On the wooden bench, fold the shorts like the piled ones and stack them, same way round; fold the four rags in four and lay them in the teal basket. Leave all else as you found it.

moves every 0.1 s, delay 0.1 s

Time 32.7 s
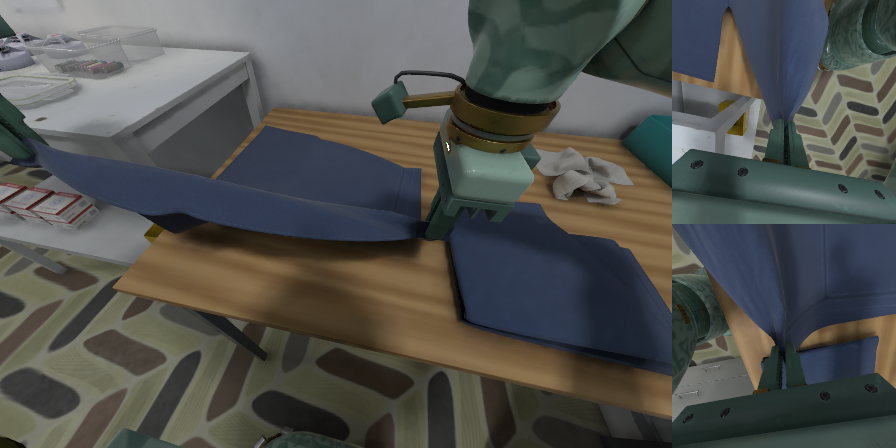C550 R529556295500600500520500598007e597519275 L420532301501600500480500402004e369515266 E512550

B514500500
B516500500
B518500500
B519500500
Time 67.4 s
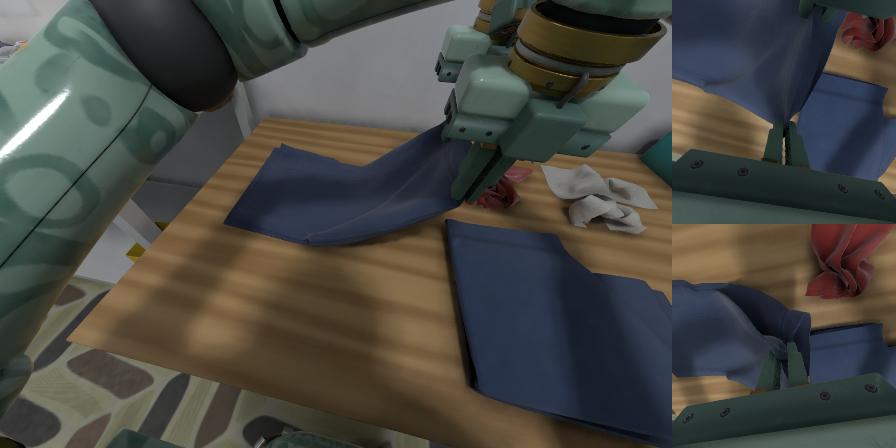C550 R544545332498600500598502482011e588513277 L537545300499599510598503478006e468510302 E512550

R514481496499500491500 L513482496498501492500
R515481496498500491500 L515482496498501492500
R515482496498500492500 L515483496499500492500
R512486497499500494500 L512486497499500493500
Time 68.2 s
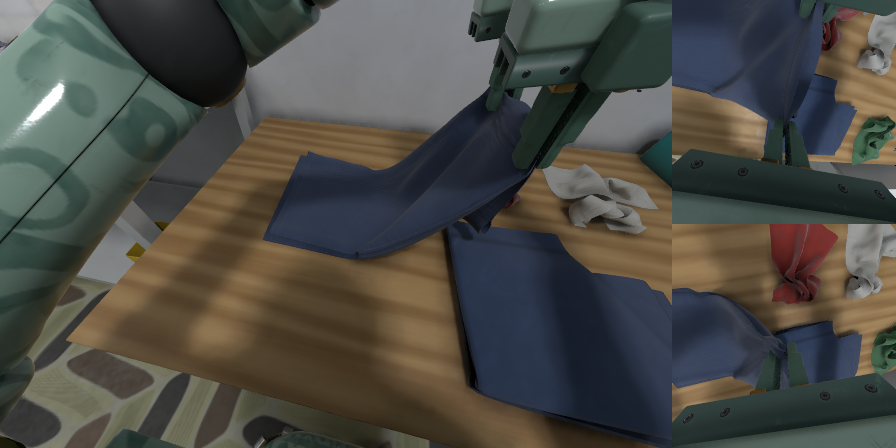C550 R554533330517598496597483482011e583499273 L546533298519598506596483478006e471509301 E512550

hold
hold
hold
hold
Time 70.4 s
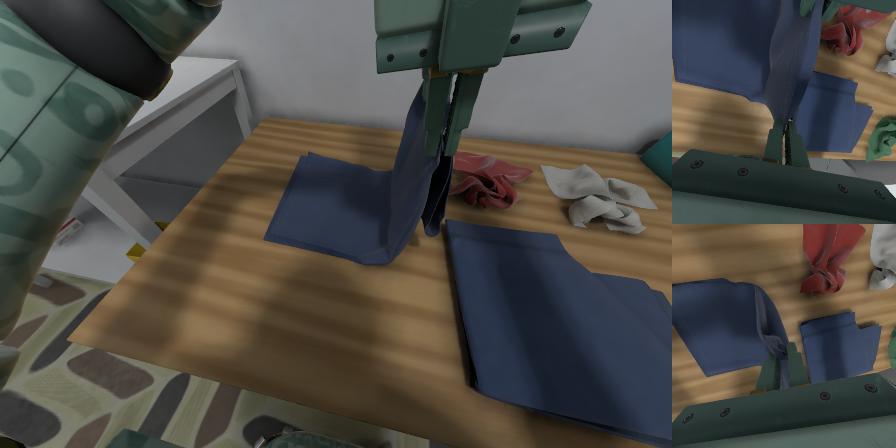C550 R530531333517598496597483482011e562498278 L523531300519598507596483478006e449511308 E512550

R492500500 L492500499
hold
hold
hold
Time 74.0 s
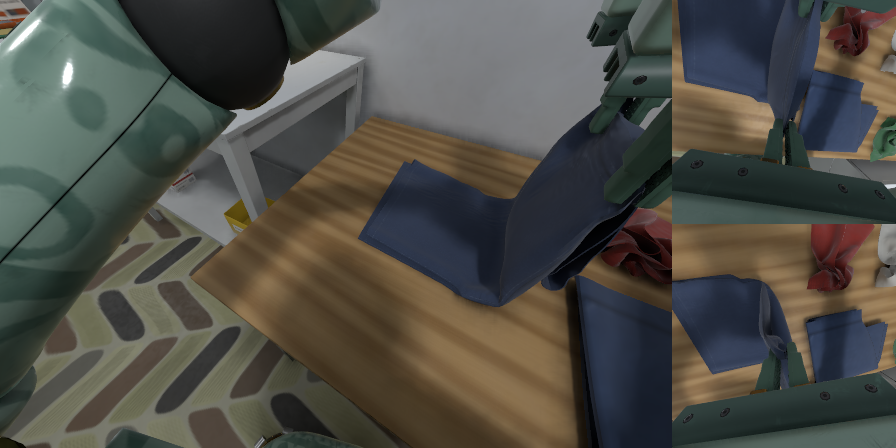C550 R575531311514599491585483450011e605499258 L557531283520598500582483446006e480506294 E512550

hold
hold
L499499499
hold
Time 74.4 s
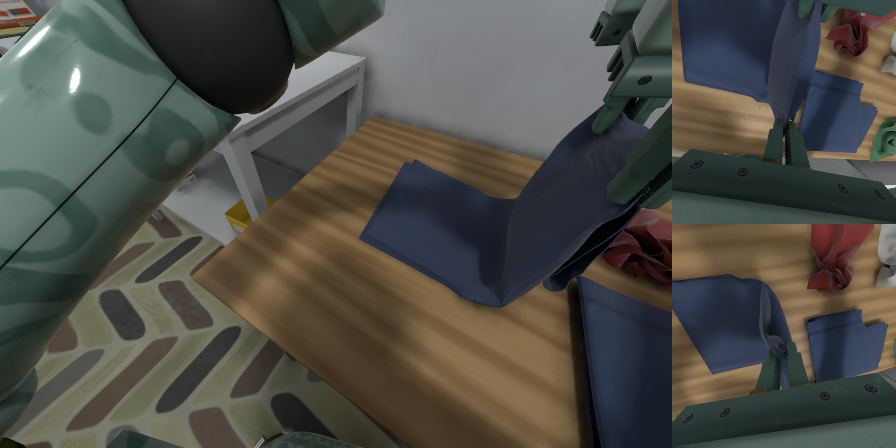C550 R575531310514599491585483450011e605499257 L557531283520598500582483446006e481507293 E512550

hold
R499499500 L499499500
R494499501 L494499502
R489500504 L489500504
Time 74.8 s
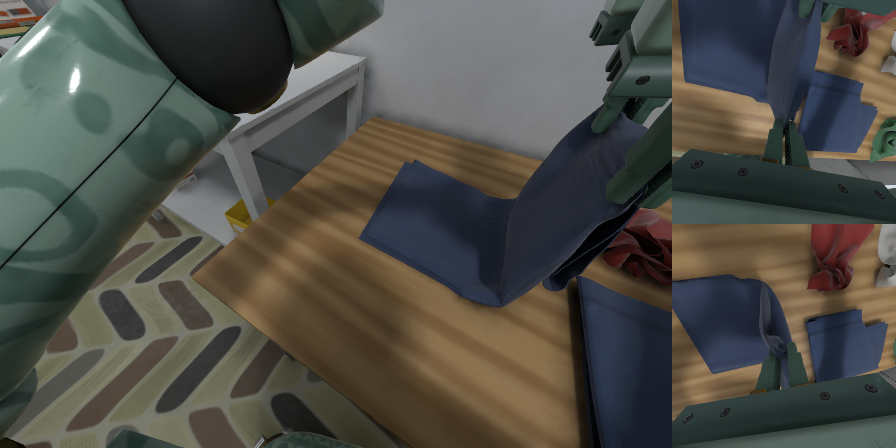C550 R574531311514599491585483450011e605499258 L556531283520598500582483446006e480507294 E512550

R483501507e487495509 L483500508500501500500
R478501510 L478501510
R476502511 L476503511
R477505511 L477504511
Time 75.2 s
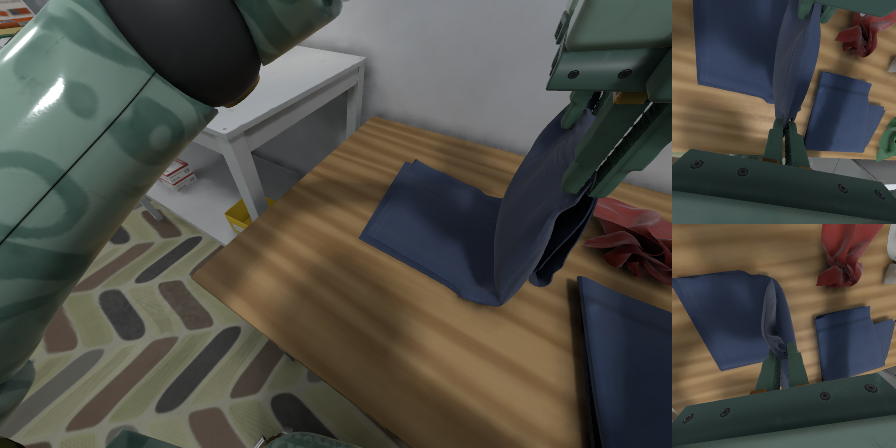C550 R567531314515598491585483450011e600497261 L549531287520598500582483445006e474508298 E512550

R478507511 L477506511
R477508511 L477508510
R477509511 L478510510
R478510511 L479511511
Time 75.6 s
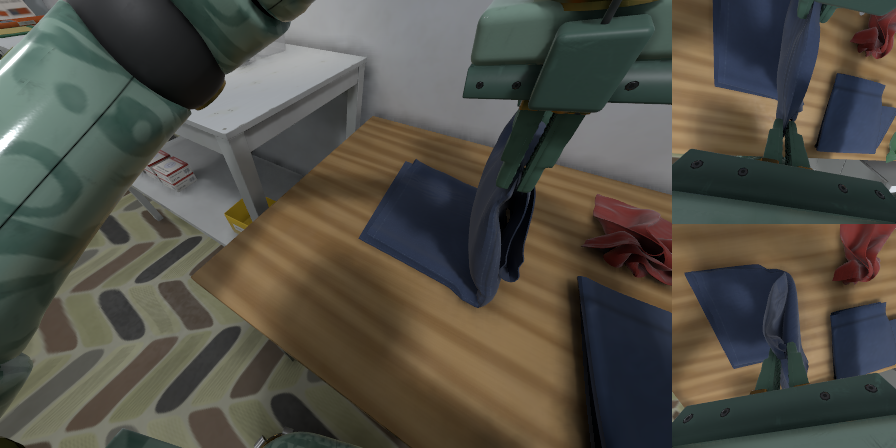C550 R557535319515598490585482450011e593499268 L539535292520598500582483445006e464511304 E512550

R479511510 L479511511
R480512510501500500500 L479511509
R481513509 L480513509
R481515509 L481515509
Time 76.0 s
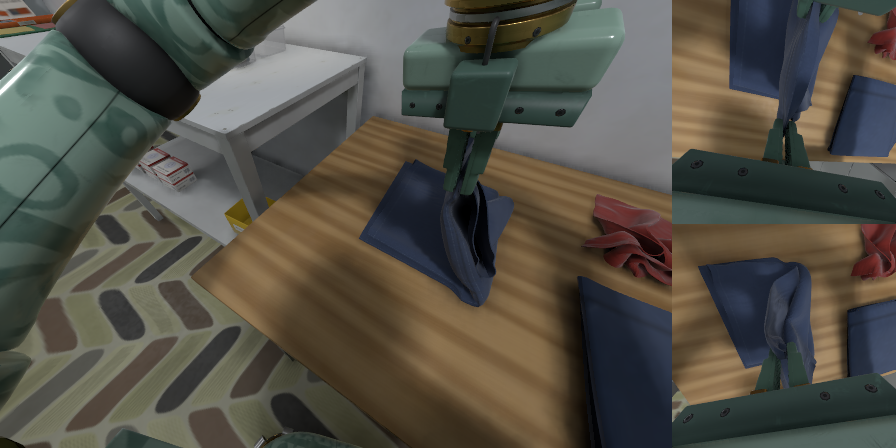C550 R548540324515598491585483450011e586502274 L530540296520598500582483445006e455515309 E512550

R481517509 L481516509
R482517508 L482517508e482518506
R483517508 L483517507
R483518508 L483518508
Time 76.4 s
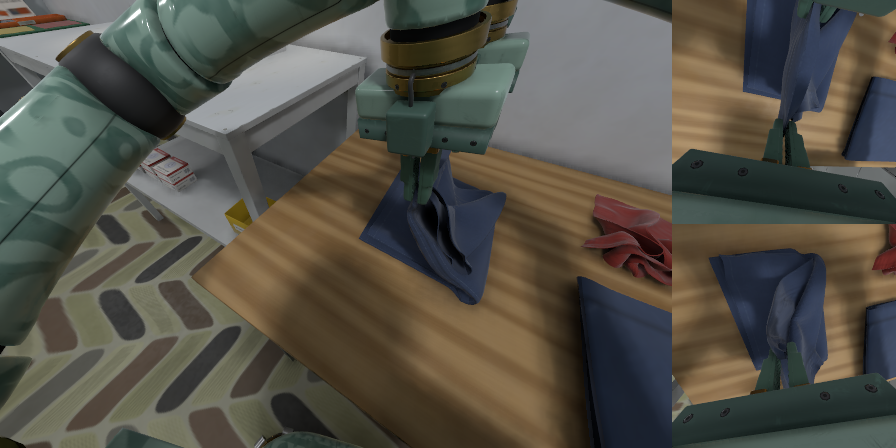C550 R540548328515598490585483449011e580507279 L522548301520598500582483445006e446522312 E512550

R483519508e487517510 L483519508
R484519508 L484519508
R485519507 L485519507
R485519506 L485519506
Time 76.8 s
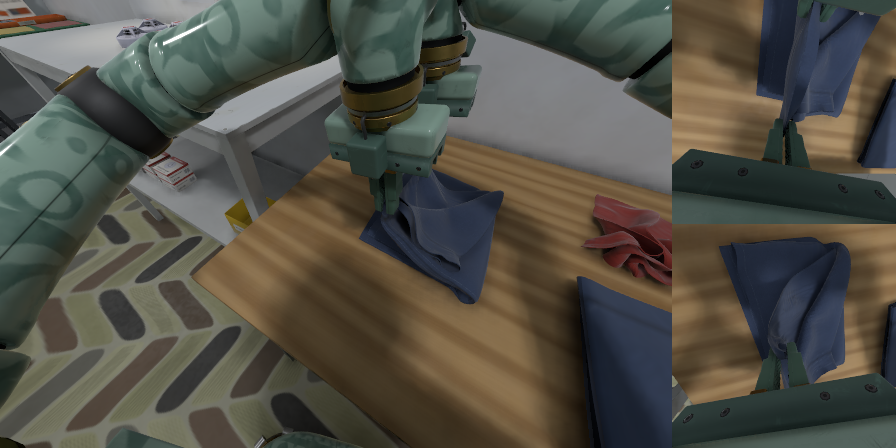C550 R533557332515598490584482449011e574514283 L515557304520598500582483446006e438529313 E512550

R486520507 L485520506
R486520507 L486520507
R487520507 L487520507
R487521507 L487521507
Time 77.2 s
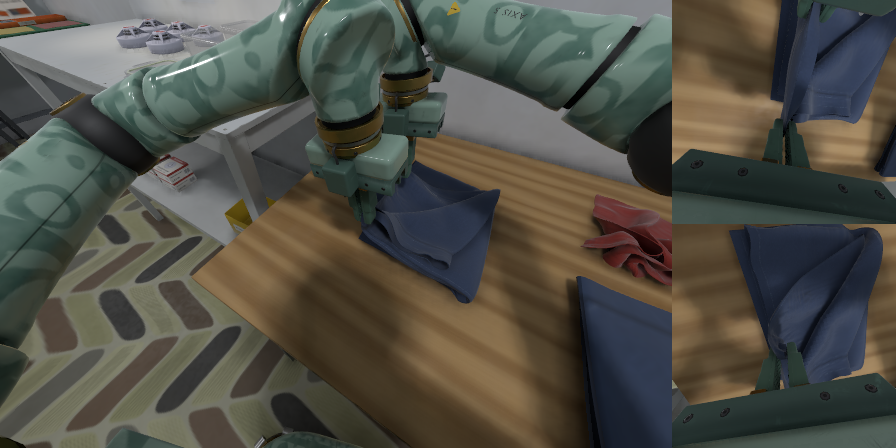C550 R526567336515598490584482449011e566521286 L508567308520598499582483445006e429537313 E512550

R487521507 L487521507
R487520507501500500500 L487521507
R490517505 L490517505
R493511504 L493511503
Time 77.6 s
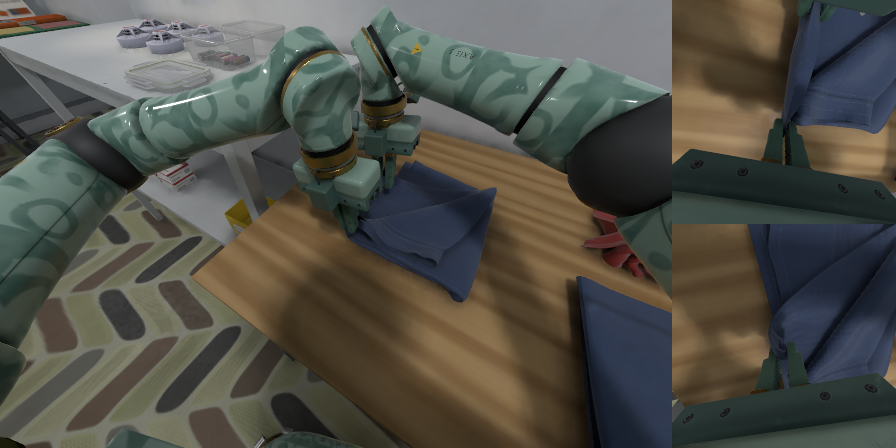C550 R522575338515598490584482449011e561526288 L503575311520598499582483446006e424541312 E512550

R497505502 L496505501
R499501500
hold
hold
hold
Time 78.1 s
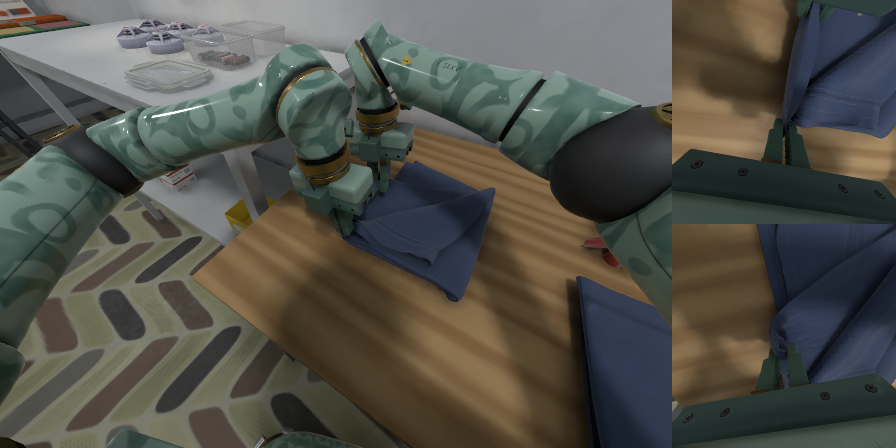C550 R520578339515599491584483449011e558528288 L502578312520598500582483445006e421543312 E512550

E487500
E463500
E440500
E435500
E451500
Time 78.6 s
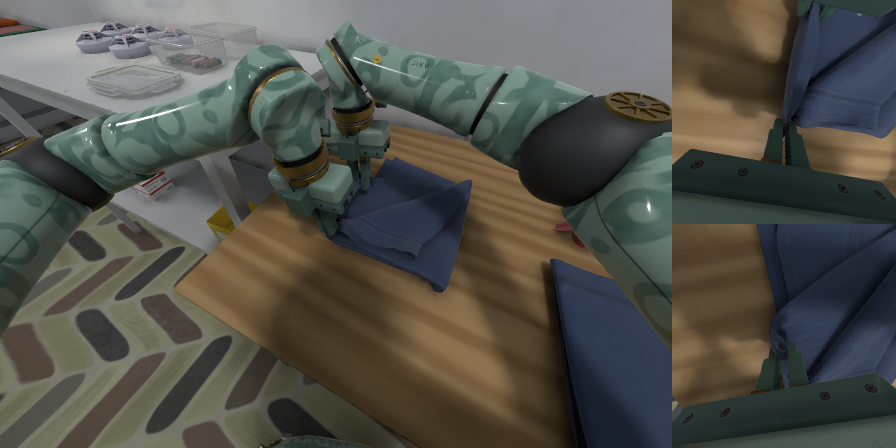C550 R507578341516598493590483460011e551528295 L492577312520598502588483456006e412543302 E505550

hold
hold
hold
hold
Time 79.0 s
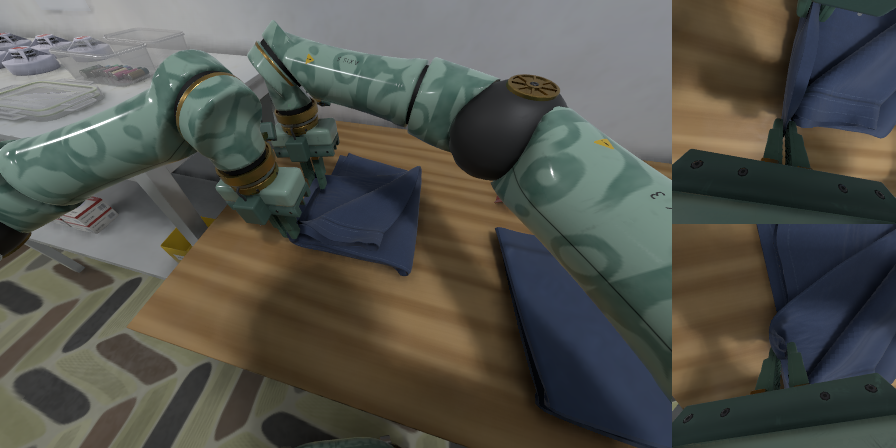C550 R488578341517598495595483475011e539528303 L478577309519598505594483471006e401543286 E495550

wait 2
R498503500 L498504500
R496507500500500500510 L496508501500500500510
R495507501501500502500 L495506501501500502507
R495503501502500504506 L495502501501500504512
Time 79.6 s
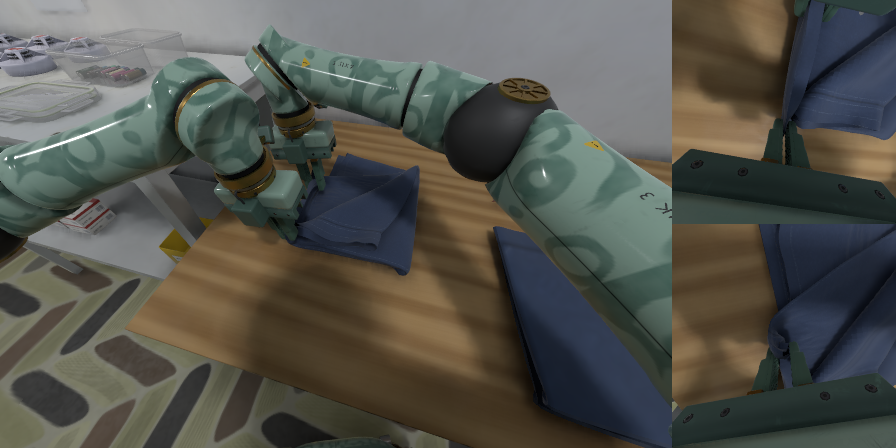C550 R487579341517598495595483476021e538529303 L477579310519598505594483472016e400544285 E495550

R496500500503500505500 L496500500502500505500
R496500500503499505514 L496500501502500506515
R496500500503499506500 L496500501502499506500
R496499500503500506515 L497500500501499506514
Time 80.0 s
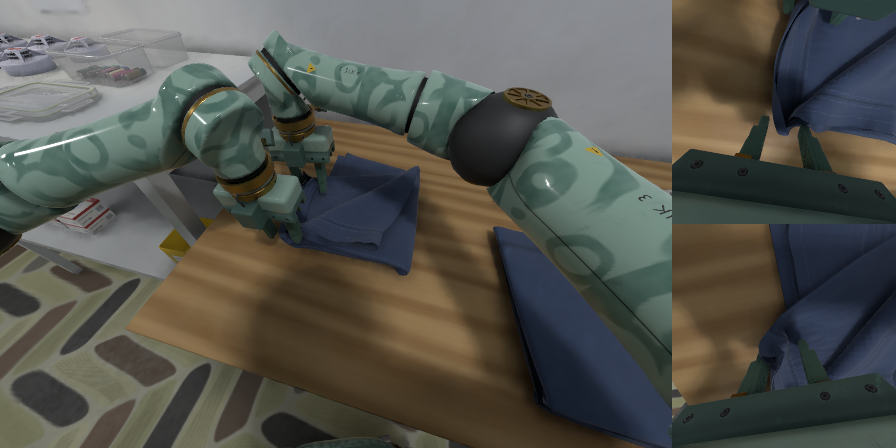C550 R485580342510599499596490476041e541531304 L475580310512599508595490471042e401542286 E495550

R496499500502500506500 L497499500501500506500
R496500500502500505500 L496499500502500505500
L498499500501500503500
R500499500501500501500
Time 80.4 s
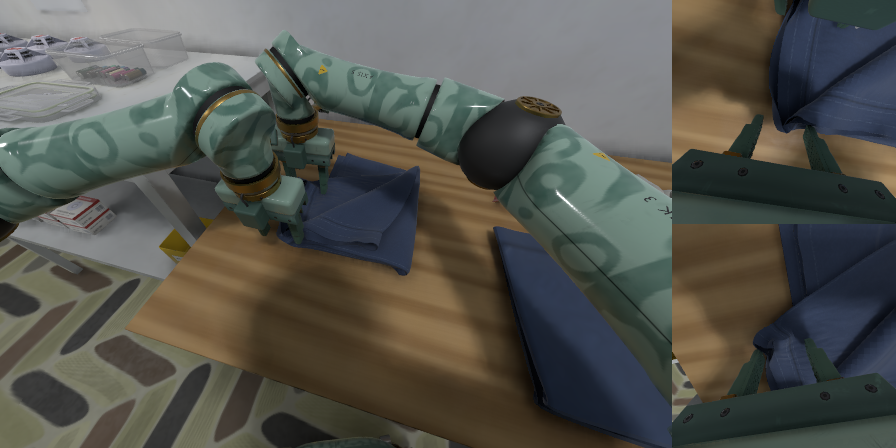C550 R483580342502600503597499476056e545533305 L474580311504599510596499472056e403538287 E495550

R500499499
R500499499
hold
L499500500
R497500499501500501500 L497500500501500501500
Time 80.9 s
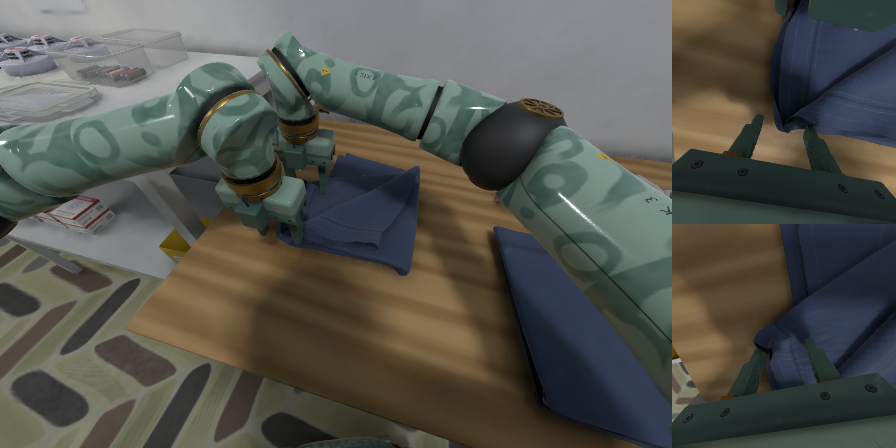C550 R483580342501600503597500476056e546534305 L474580311503599510596500472056e403538287 E495550

R494502499501500502500 L495501501501500502500
R492503500501500503500 L492502503501500503500
R490503500502500503500 L489502504501500504500
R489502500503500503500 L488501503501499503500
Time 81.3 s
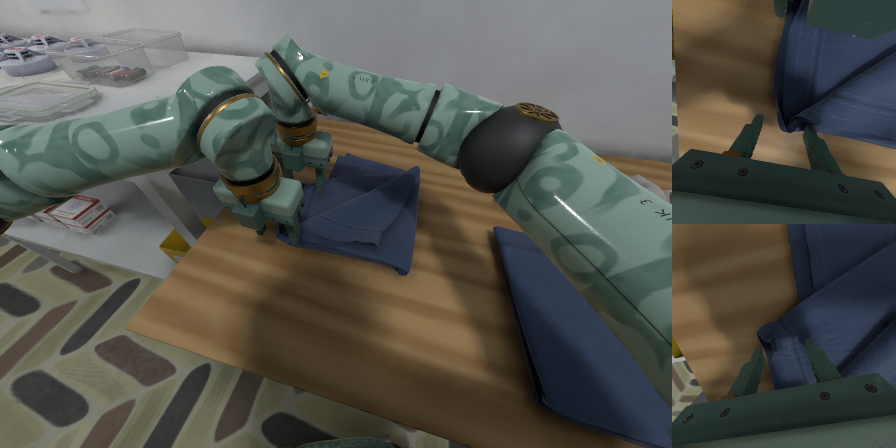C550 R481581342498600505597503476056e545535305 L471581311500599511596503472056e402537287 E495550

R488501501504500504500 L489501503501499503500
R488500502504500504500 L489501503501500503500
R488500503503500503500 L489500503501500503500
R488500503503500503500e494507499 L488500502501500502500
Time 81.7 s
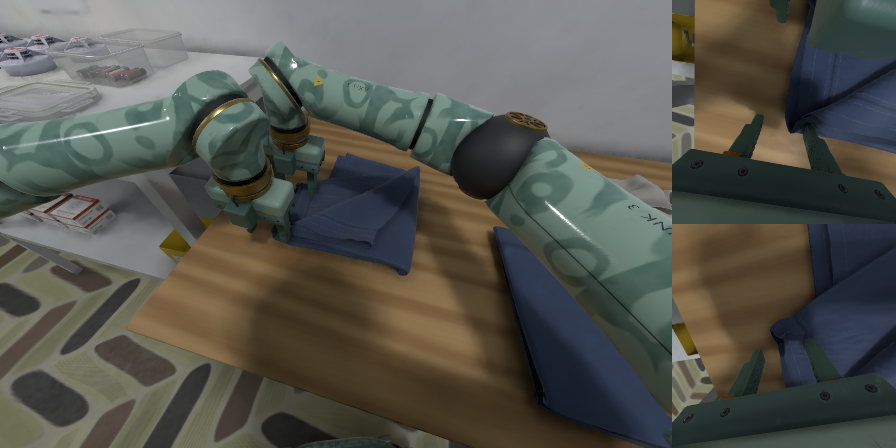C550 R475582343493599510597509476056e543537304 L466582313495599512596508473056e400535285 E495550

R491496501503500503500e497505499 L489497502500501501500
R500486499 L492488500500503500500
R507476496500500499500 L495479498500505499500
R511473495498500498500 L497476497499506498500
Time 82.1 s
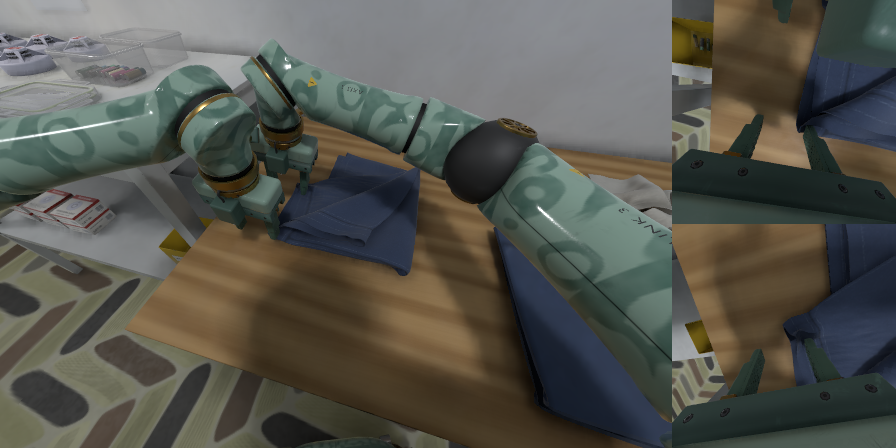C550 R474579344490599513596513476056e543536305 L462579314495599513595509470056e397532283 E495550

R511472495498500497500 L497476498498506497500
R511472495498500497500 L497476497499506497500
R511473495498500498500 L497477497499505497500
R509478496498500499500 L497481498499504498500e496496497
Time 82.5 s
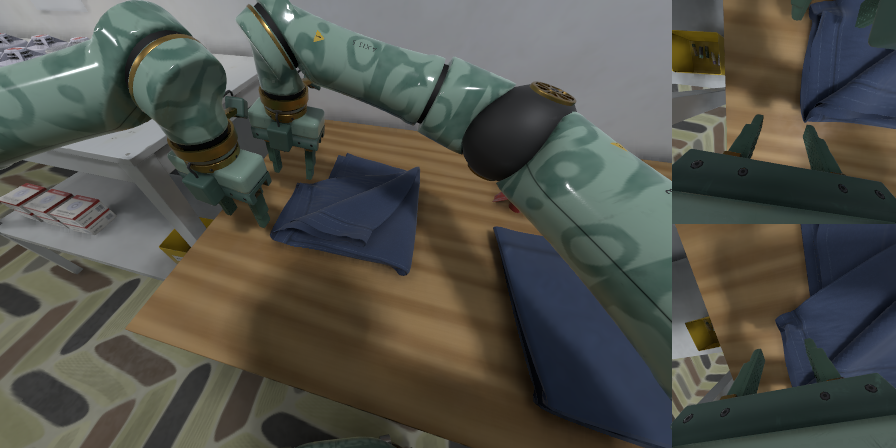C550 R478568342494599510597509476056e545529304 L460570313500599511592505462056e395528282 E495550

R506485497499500499500 L498487499499503498500e497499498
R503493499 L499494499
hold
hold
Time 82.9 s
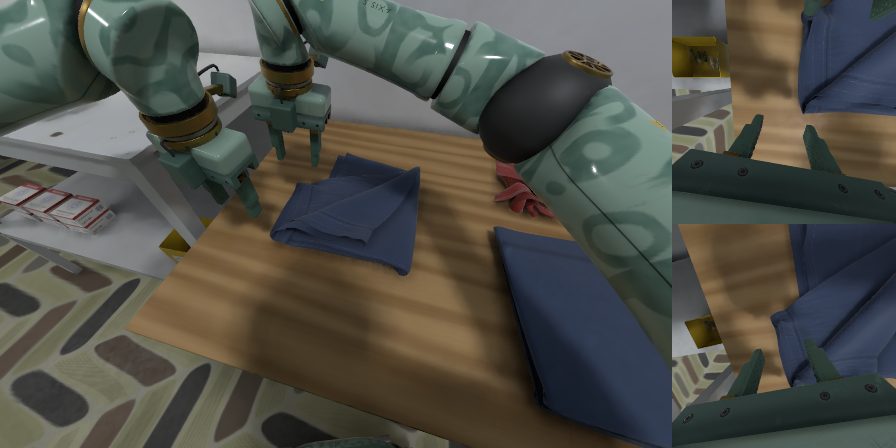C550 R480561341495599509597507476056e546524304 L460564313503599510591501458056e393527280 E495550

R500500499
hold
R500499499500500500497
R506499493499498499497
R514498484499494499500
